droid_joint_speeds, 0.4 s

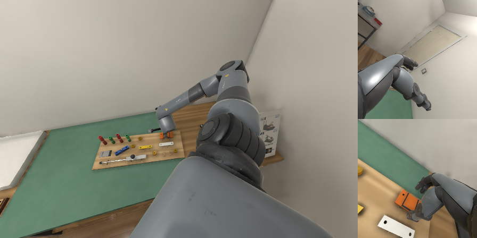R joints 34 90 -70 112 -147 59 -70, 428 -414 900, 0 1 -100, 64 -76 -1, 66, tips 17 5 124, 27 88 125, 6 88 125, -13 40 66. L joints -47 81 69 136 -122 33 -39, 486 277 1418, 75 -67 -2, -66 -74 11, 96, tips 17 13 122, 29 -106 123, 6 -107 125, -18 -107 121. Torso joints 793. Base. Head -57 48. Camera 94 -66 1547, 37 -56 -74, -83 -55 0

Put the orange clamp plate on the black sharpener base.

[-0.03, -0.09, -0.01, -0.08, -0.06, -0.01, 0.02, 0.31, 0.000, 0.000, 0.000, 0.000, 0.000, 0.000, 0.000, 0.000, 0.000, 0.000, 0.000, 0.000, 0.00, 0.01, 0.00, 0.00, 0.00, 0.00, 0.01, 0.00, 0.000, 0.000, 0.000, 0.000, 0.000, 0.000, 0.000, 0.000, 0.000, 0.000, 0.000, 0.000, 0.000, 0.000, 0.000, 0.000, 0.00, 0.00]
